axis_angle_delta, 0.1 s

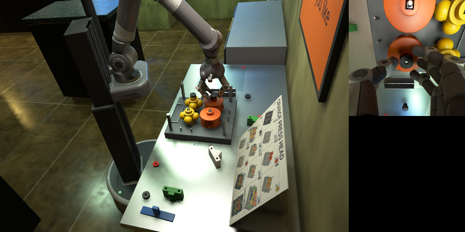R 468 -191 141, -1 0 -100, -93 38 1, 39, tips 0 -30 175, 30 18 175, 0 32 179, -30 18 175. Base. Camera 253 -1196 863, 1 78 -63, 98 -12 -14

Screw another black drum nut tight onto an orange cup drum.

position: 0.9 0.4 2.1; rotation: 0.00 -0.01 1.00 5.1; gripper: 6.2; thumb: 0.0 -1.4 0.1; index: 0.0 2.0 0.3; middle: 0.0 0.7 -0.1; ring: 0.0 2.0 0.3
base: 0.0 0.0 0.0
